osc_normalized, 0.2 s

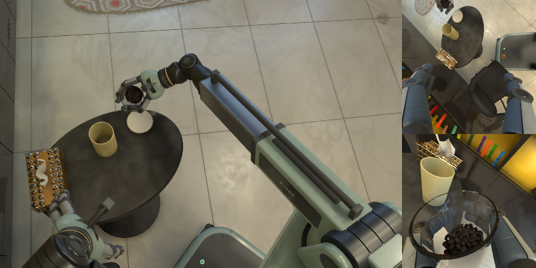R 737 -226 847, 55 70 -46, 81 -32 49, 13, tips 0 -32 143, 12 -3 143, -12 -1 143. L 490 114 1152, 21 -25 -95, -97 5 -23, 126, tips 0 75 145, 12 -74 147, -12 -74 147. Camera 337 112 1880, 12 -36 -93, -80 -58 12

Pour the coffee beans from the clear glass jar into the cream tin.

[0.105, 0.141, 0.007, -0.083, -0.074, -0.071, 1.00, 0.000, 0.000, 0.000, 0.000, 0.000, 0.000, 0.000, 0.000, 0.000, 0.000, 0.000, 0.000, 0.000, 0.000, 0.000, -1.00, 0.000, 0.000, 0.000, 0.000, 0.000, 0.000, 0.000, 0.000, 0.000]
